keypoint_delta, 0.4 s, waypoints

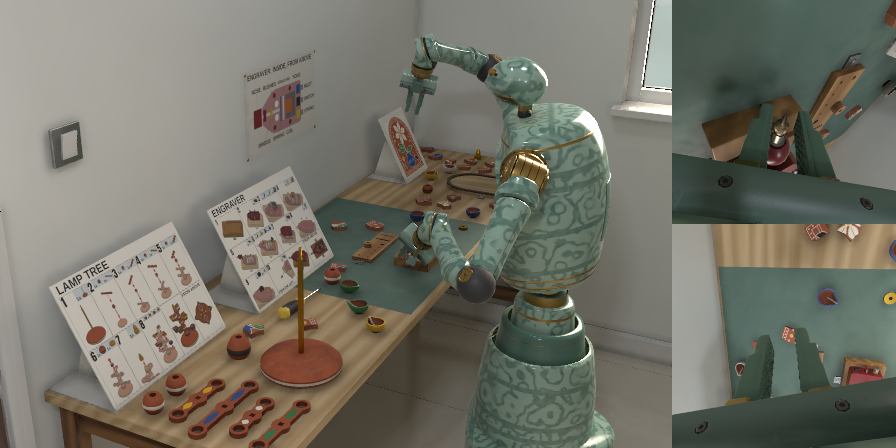R 248 702 2712, -16 96 21, 96 21 -21, 21. L 206 1027 2285, -32 71 63, -70 -62 35, 21. Base. Camera 1079, 0 38 93, 100 -1 0

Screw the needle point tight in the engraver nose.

R499500501501500498501500498 L445476528603570448619524440 B500500500
